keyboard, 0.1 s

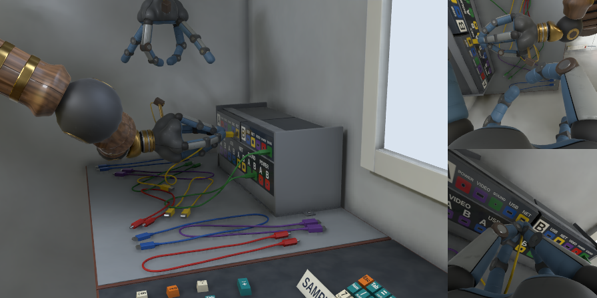R -23 255 1261, 94 -2 33, 33 21 -92, 0, tips 0 -7 180, 5 3 181, 0 12 180, -13 -4 180. L -157 70 1272, 0 100 0, -54 0 -84, 23, tips 0 21 163, 146 0 157, 0 -21 162, -146 0 158. Base. Camera 1209, -1 23 97, 100 3 0

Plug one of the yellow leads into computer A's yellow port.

-
